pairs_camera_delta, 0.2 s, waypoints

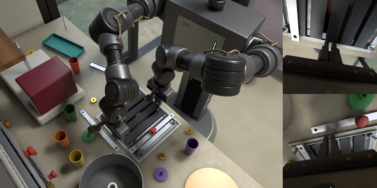R -100 166 927, -3 58 82, -69 -61 40, 8. L 75 35 1026, -2 57 82, -68 -61 40, 8. Base. Camera 886, 3 -58 -82

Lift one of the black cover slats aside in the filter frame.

R: position x=+1 y=+0 z=+1 rotation rx=+0.4 ry=+0.3 rz=-0.3 grip=+1 | L: position x=-1 y=+2 z=-1 rotation rx=-0.2 ry=-0.3 rz=+0.0 grip=+1 | base forward=+0 left=+0 turn_left=+0.0
